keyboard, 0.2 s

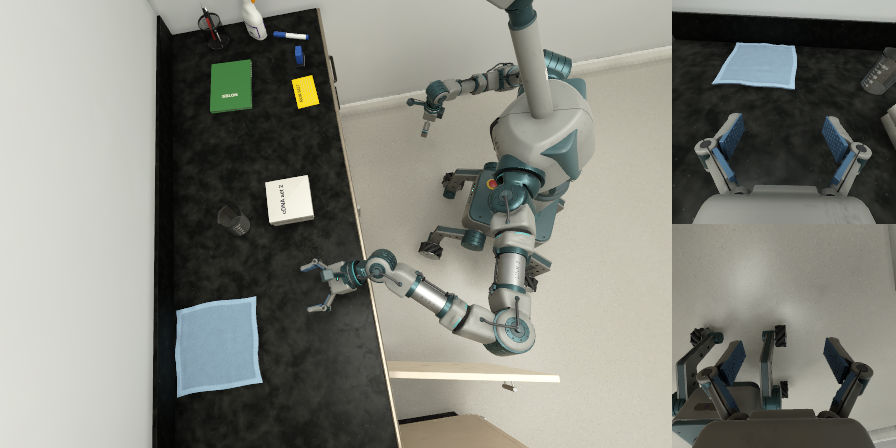R 292 1340 879, 0 100 0, 37 0 93, 96. L -149 933 130, -89 42 -19, -20 2 98, 96. Base. Camera 1762, -7 95 31, 100 8 0

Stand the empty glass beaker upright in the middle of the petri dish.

B 32 5 -6.0
